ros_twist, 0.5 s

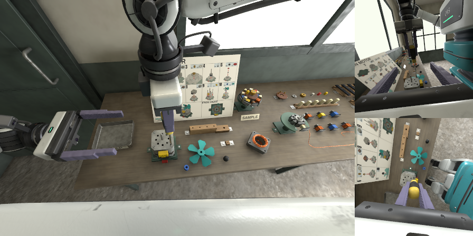R 343 19 1057, 0 -1 -100, -99 -14 0, 28. L 330 174 1038, 8 -100 -5, -100 -8 0, 112. Base. Head -1 54. Camera 143 -1 1354, 59 -1 -81, -2 -100 0

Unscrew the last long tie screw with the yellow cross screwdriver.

right_twist: {linear: {x: 0.002, y: 0.001, z: 0.000}, angular: {x: 0.00, y: -0.01, z: 2.18}}
right_gripper: {position: 0.000}
left_twist: {linear: {x: 0.000, y: 0.000, z: 0.000}, angular: {x: 0.00, y: 0.00, z: 0.00}}
left_gripper: {position: 0.112}
cmd_vel: {linear: {x: 0.000, y: 0.000}, angular: {z: 0.000}}
head: {pan: 0.00, tilt: 0.00}
